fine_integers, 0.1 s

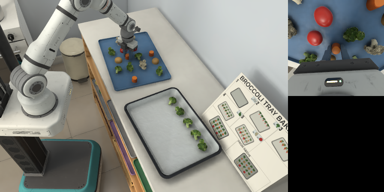R 453 416 23, 0 0 -100, 81 -58 0, 29. Base. Camera 514 -705 1030, 3 63 -78, 100 0 4
45292,41636,2300,27922,14389,8,2892,0,0,0

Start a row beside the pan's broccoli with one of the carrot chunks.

45295,41638,2693,27926,14391,30,2532,-17,1,-1
